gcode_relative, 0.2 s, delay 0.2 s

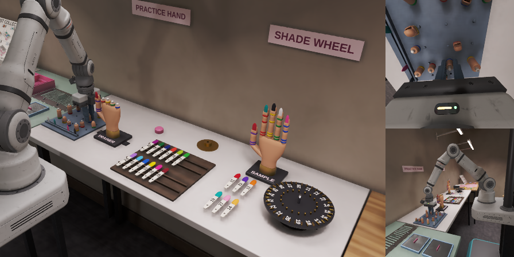R 527 232 829, 1 -1 -100, 100 1 1, 16. Base. Camera -358 -896 1558, 72 49 -49, 58 -82 4

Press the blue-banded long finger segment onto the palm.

G91 G1 X0.0 Y0.0 Z26.9 A0.0 B0.0 C0.0 S0.2
